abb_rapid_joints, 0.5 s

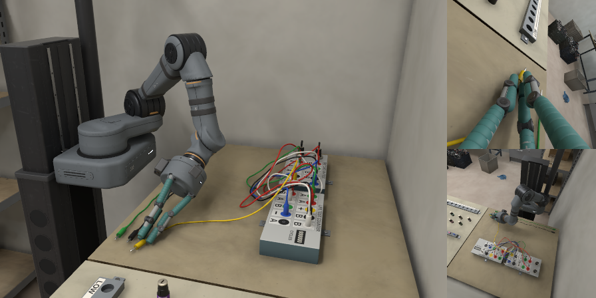R joints -62 96 43 123 -117 67 -124, 317 -282 839, -25 -83 -50, -15 -47 87, 12. Torso joints 641. Base. Camera 668 -973 1340, -23 90 -36, 97 24 1
MoveAbsJ [-61.6,95.8,43.2,122.9,-117.2,66.8,-123.8], vmax, fine, tool0;
g_MoveTo 12.4;
Set_torso [640.7];
Set_base [0.0,0.0,0.0];

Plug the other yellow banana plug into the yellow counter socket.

MoveAbsJ [-61.5,96.0,43.4,122.8,-117.4,66.6,-123.6], vmax, fine, tool0;
g_MoveTo 0.3;
Set_base [0.0,-0.1,0.0];
